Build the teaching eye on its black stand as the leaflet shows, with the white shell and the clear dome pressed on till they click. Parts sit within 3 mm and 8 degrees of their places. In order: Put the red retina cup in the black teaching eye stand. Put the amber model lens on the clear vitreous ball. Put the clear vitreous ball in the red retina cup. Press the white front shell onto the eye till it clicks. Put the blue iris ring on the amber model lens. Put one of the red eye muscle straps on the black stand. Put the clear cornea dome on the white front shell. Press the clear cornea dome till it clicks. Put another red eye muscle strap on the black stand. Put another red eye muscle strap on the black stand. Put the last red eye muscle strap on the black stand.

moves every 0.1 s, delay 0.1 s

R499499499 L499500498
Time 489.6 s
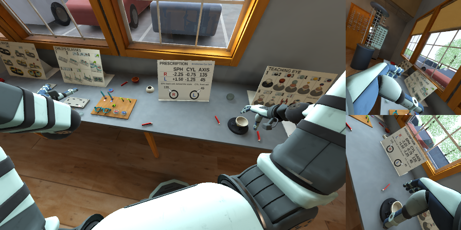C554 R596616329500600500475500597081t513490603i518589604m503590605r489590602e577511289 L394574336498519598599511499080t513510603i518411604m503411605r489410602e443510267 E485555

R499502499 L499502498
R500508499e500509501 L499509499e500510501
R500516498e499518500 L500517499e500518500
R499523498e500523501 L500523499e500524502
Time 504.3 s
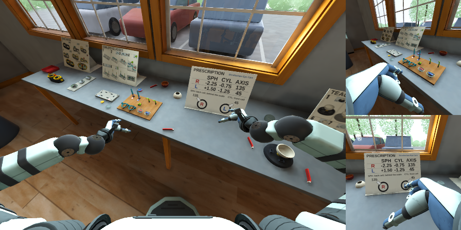C548 R567604344448568551571501571061t513489603i513589604m505537562r492533555e626565260 L437622342552568552571500430060t513511603i513411604m505463562r492466556e379573255 E500549

B530540497
B533544496
L499500500 B536548496
B539552495
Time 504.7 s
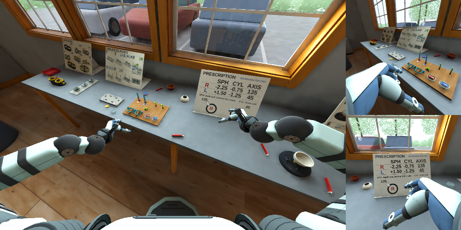C548 R567604344448568551571501571061t513489603i513589604m505537562r492533555e628565259 L437622341552568552571500430060t513511603i513411604m505463562r492466556e380573254 E500549

B541554496
B542556496
B543558495
B543558495
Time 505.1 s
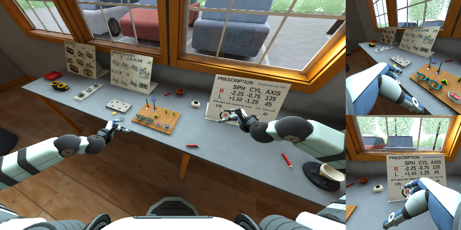C548 R568604343448568551571501571061t513489603i513589604m505537562r492533555e629565258 L437622341552568552571500429060t513511603i513411604m505463562r492466556e381572253 E500549

B543558495
B542556495
B541554495
B539552496
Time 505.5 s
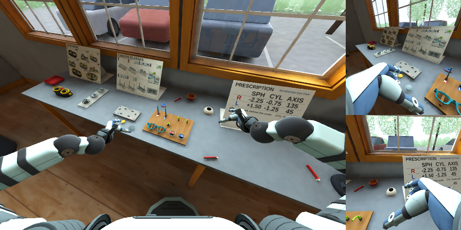C548 R568603343448568551571501571061t513489603i513589604m505537562r492533555e629565258 L437622341552568552571500429060t513511603i513411604m505463562r492466556e381572253 E500549

B536548496
B533545496
B530540497
B526535498
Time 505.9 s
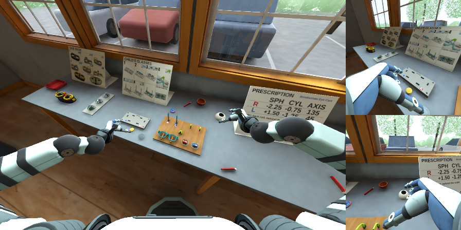C548 R568603343448568551571501571061t513489603i513589604m505537562r492533555e628565258 L437622341552568552571500429060t513511603i513411604m505463562r492466556e381572254 E500549

B521529498
B516522498
B512516498
B508510499
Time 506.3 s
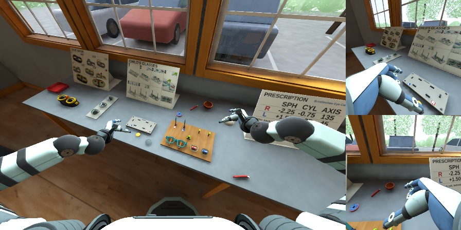C548 R568603343448568551571501571061t513489603i513589604m505537562r492533555e628565259 L438622341552568552571500429060t513511603i513411604m505463562r492466556e380572254 E500549

B505505500
B511507500
B523515499
B535523498
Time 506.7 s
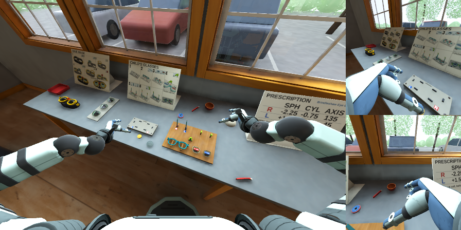C548 R567603344448568552571500571061t513489603i513589604m505537562r492533555e625565261 L437621342551568552571501429060t513511603i513411604m505463562r492466556e377573256 E500549

B540526498
B538525498
B529519498
B515510499
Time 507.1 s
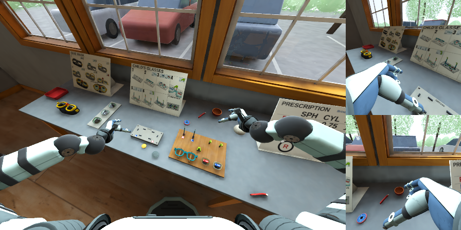C549 R568604343448569551571501571061t513489603i513589604m505537562r492533555e628565257 L438623341552568551571499430060t513511603i513411604m505463562r492466556e380572252 E500549

hold
hold
hold
hold
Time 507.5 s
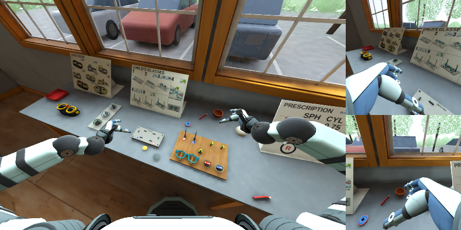C548 R568603343448568552571500571061t513489603i513589604m505537562r492533555e625565260 L437621341552568552571500429060t513511603i513411604m505463562r492466556e377573257 E500549

hold
hold
hold
hold
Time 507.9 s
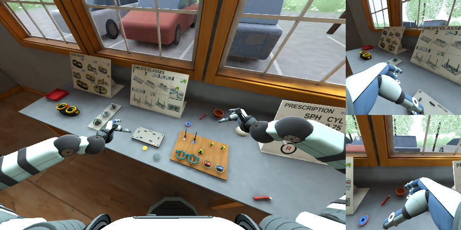C548 R568604343448568551571501571061t513489603i513589604m505537562r492533555e626565260 L437622341552568552571500429060t513511603i513411604m505463562r492466556e378572255 E500549

hold
hold
R506512513t500503501i500498501
R514524526499499499500t500505501i500495501
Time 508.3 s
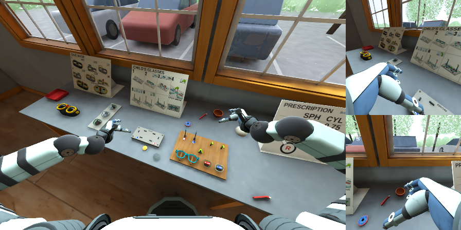C548 R568604344448568551570501571061t513489603i513589604m505537562r492533555e626565260 L437622341552568552571500430060t513511603i513411604m505463562r492466556e378573256 E500549

R519530532t500520504i500481504m500500498r500501498
R519529533t500501500i500499500m499500500r500501500
R518529532500499499500m500500501r500500501
R517529531t500492498m500500501
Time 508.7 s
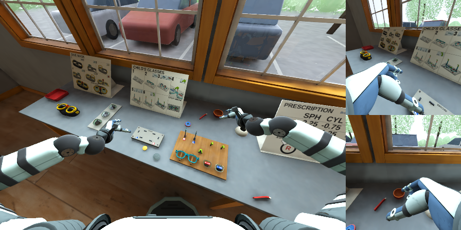C548 R575616357448570550570501571045t513499606i513576607m505537562r492534554e625569262 L437622341552568552571500429060t513511603i513411604m505463562r492466556e378572256 E500549

R517529532500499499500
R518529532
R518530532500499499500
R517530531
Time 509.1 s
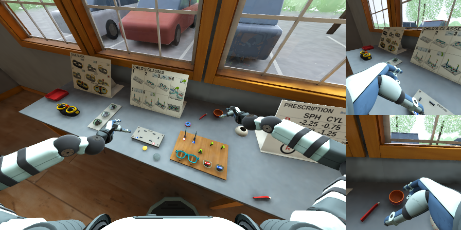C548 R583629371449571548569500573053t513493604i513582606m505537562r492534556e622572269 L437622341552568552571500430060t513511603i513411604m505463562r492466556e378572256 E500549

R517529532
R516527529499500499500
R510516518
R503505505500500500500
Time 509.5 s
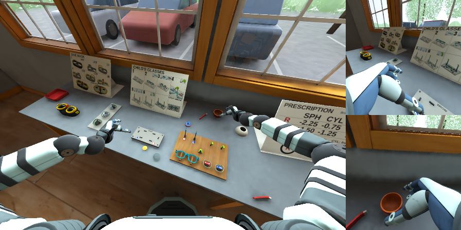C548 R590641384449572547568500573053t513493604i513582606m505537562r492534556e615577280 L437622341552568552571500430060t513511603i513411604m505463562r492466556e378572255 E500549

hold
hold
R493508506e492509508
R487517513
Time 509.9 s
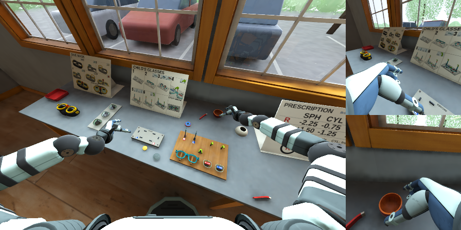C548 R590642385449572547568500573053t513493604i513582606m505537562r492534556e614578281 L437622341552568552571500430060t513511603i513411604m505463562r492466556e378573256 E500549

R487521511
R493516506
R497509501
R499502499
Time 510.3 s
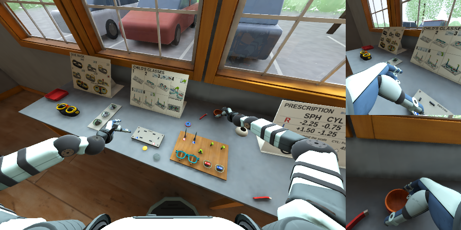C548 R586650389449572547568500573053t513493604i513582606m505537562r492534556e609583286 L437622341552568552571500429060t513511603i513411604m505463562r492466556e378572255 E500549

hold
Rt500503500i500502499
Rt500506500i500499499
Rt500506500i500499499
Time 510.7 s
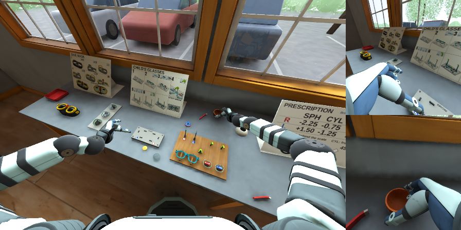C548 R586650389449572547568500573051t513495604i513581606m505537562r492534556e609583287 L437622341552568552571500430060t513511603i513411604m505463562r492466556e378573255 E500549

Rt500506500i500500499
Rt500506500i500502498
Rt500506500
Rt500502501i500505499
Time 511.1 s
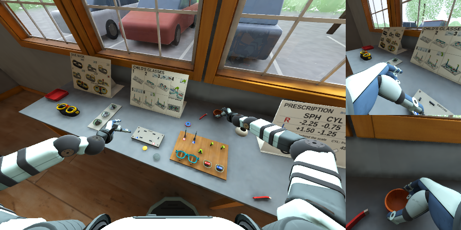C548 R586650389449572547568500573043t513502604i513579607m505537562r492534556e609583287 L437622341552568552571500429060t513511603i513411604m505463562r492466556e378573255 E500549

Rt500507501i500498501m500500499r500500499
Rt500510500i500492501m500500497r500500497
hold
Rm500500497
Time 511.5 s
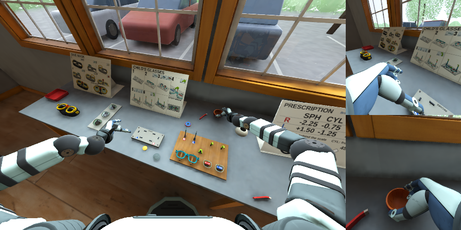C548 R586650389449572547568500573039t513507605i513580606m505537561r492534554e609583287 L437622341552568552571500429060t513511603i513411604m505463562r492466556e378573255 E500549

Rm500500497r500500498
Rr500500498
R500497499m500500497r500500498 L501501497500501500500t500498500i500501500
R500489499 L507512490500507498500t500495501i500505501
R499479497m500500498r500500498 L513523483501512496500t500492501i500508501
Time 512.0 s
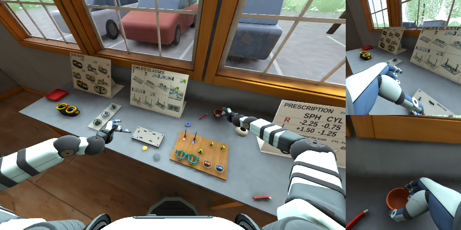C548 R586649389449572547568500573039t512507605i513580606m505537556r492534551e609583286 L438622340553568551570500428059t513509604i513412604m505463562r492466556e378573255 E500549

R495471486499500501500 L517529477502513495500t500490501i500509501
R491468475498500502500t501507500m500501498r500501498 L519531474503511496500t500489500i500510500
R489467468497500503500 L520532473503507498500t500489500i500510500
R487467464497500503500 L521533473502502500500t500489500i500511500
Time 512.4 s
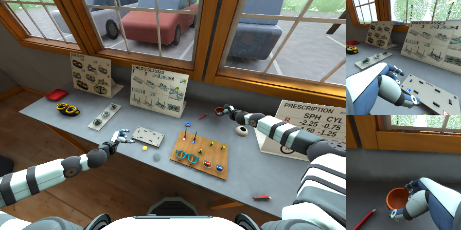C548 R583638382448572546568503573039t513507605i513580606m505537554r492534549e614577282 L446635331564564542557498418041t513497605i513424605m505463562r492466556e377577250 E500549

R486468464497500502500 L521532475501497502500t500494500i500506500
R486468464498501501500r500501499 L520530476499495504500t500499500i500501500e517542527
R486468463 L512519483498496504500t500499500i500502500
R485467462500500499500 L504507493t500493500i500509500r500500499
